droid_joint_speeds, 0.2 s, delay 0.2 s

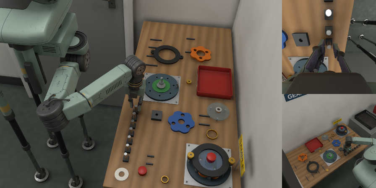R joints 90 97 -75 139 -74 94 -38, 514 -100 58, 0 0 -100, -100 2 0, 24. Torso joints 593. Base. Camera 666 -957 1140, -10 65 -76, 99 15 0

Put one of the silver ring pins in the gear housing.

[0.00, -0.01, -0.03, 0.01, -0.02, -0.01, 0.00, 0.80, 0.000, 0.000, 0.000, 0.00]
